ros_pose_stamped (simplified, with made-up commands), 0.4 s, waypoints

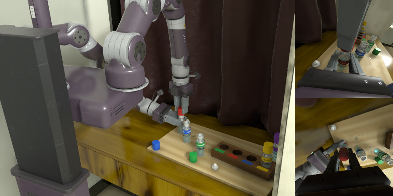R 425 -214 126, -1 0 -100, -32 -95 0, 29. L 425 -215 67, 2 -96 -27, -100 -2 0, 33. Base. Camera -734 -704 770, 79 44 -42, 46 -88 -6
right_pose: {position: {x: 0.4252, y: -0.2135, z: 0.1262}, orientation: {x: 0.987, y: -0.163, z: -0.006, w: 0.000}}
right_gripper: {position: 0.0292}
left_pose: {position: {x: 0.4251, y: -0.2151, z: 0.0668}, orientation: {x: 0.569, y: -0.556, z: 0.433, w: 0.423}}
left_gripper: {position: 0.0334}
base: {forward: 0.0000, left: 0.0000, turn_left: 0.000}

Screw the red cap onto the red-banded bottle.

right_pose: {position: {x: 0.4253, y: -0.2136, z: 0.1264}, orientation: {x: 0.987, y: -0.163, z: -0.006, w: 0.000}}
right_gripper: {position: 0.0243}
left_pose: {position: {x: 0.4250, y: -0.2152, z: 0.0668}, orientation: {x: 0.569, y: -0.556, z: 0.434, w: 0.424}}
left_gripper: {position: 0.0309}
